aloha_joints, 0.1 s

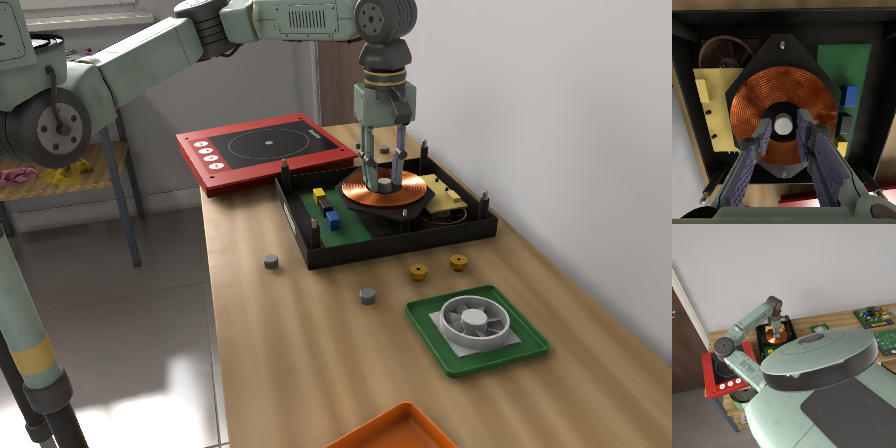R joints -18 101 83 102 78 95 36, 639 -279 72, 0 0 -100, -86 52 0, 32. Torso joints 610. Base. Camera 15 -794 441, 61 62 -50, 70 -72 -3
[-0.314, 1.759, 1.445, 1.773, 1.359, 1.651, 0.635, 0.27, 0.610, 0.000, 0.000, 0.000]

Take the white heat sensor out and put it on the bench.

[-0.314, 1.759, 1.445, 1.773, 1.358, 1.651, 0.635, 0.10, 0.610, 0.000, 0.000, 0.000]
